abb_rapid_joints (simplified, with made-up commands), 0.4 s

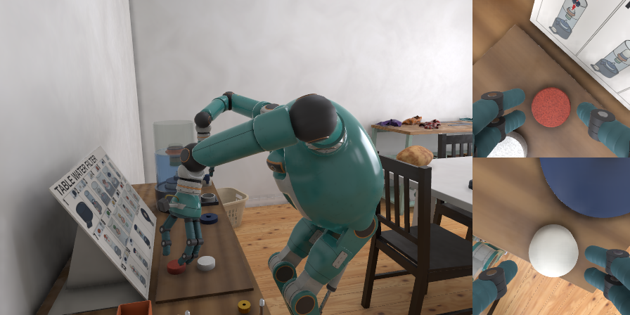R joints 106 93 -82 132 95 -76 120, 393 -276 63, 0 0 -100, 53 -85 0, 63, tips 0 -41 146, 12 39 147, -12 39 147. L joints 116 89 -101 112 -104 69 3, 531 382 51, 25 23 -94, 65 -76 -1, 48, tips 0 33 146, 12 -33 146, -12 -32 147. Torso joints 382. Base. Camera 515 1054 438, -19 -95 -23, -98 20 -2
T_ROB_R: MoveAbsJ [105.7,93.5,-82.3,131.5,94.5,-76.5,119.6], v10, fine, tool0;
T_ROB_R: g_MoveTo 63.1;
T_ROB_R: Set_thumb [0.0,-40.9,145.5];
T_ROB_R: Set_index [11.5,39.4,146.6];
T_ROB_R: Set_middle [-11.5,39.2,146.6];
T_ROB_L: MoveAbsJ [115.5,89.1,-100.5,111.8,-104.5,69.5,2.8], v10, fine, tool0;
T_ROB_L: g_MoveTo 48.4;
T_ROB_L: Set_thumb [0.0,33.1,145.8];
T_ROB_L: Set_index [11.5,-32.5,146.5];
T_ROB_L: Set_middle [-11.5,-32.2,146.9];
Set_torso [382.3];
Set_base [0.0,0.0,0.0];

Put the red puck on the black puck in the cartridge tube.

T_ROB_R: MoveAbsJ [105.7,93.5,-82.2,131.5,94.5,-76.5,119.7], v10, fine, tool0;
T_ROB_R: g_MoveTo 63.3;
T_ROB_R: Set_thumb [0.0,-40.8,145.5];
T_ROB_R: Set_index [11.5,39.8,146.6];
T_ROB_R: Set_middle [-11.5,39.3,146.6];
T_ROB_L: MoveAbsJ [115.0,89.0,-100.4,111.7,-104.4,68.6,2.9], v10, fine, tool0;
T_ROB_L: g_MoveTo 46.3;
T_ROB_L: Set_thumb [0.0,32.2,145.9];
T_ROB_L: Set_index [11.5,-30.5,146.5];
T_ROB_L: Set_middle [-11.5,-31.2,146.9];
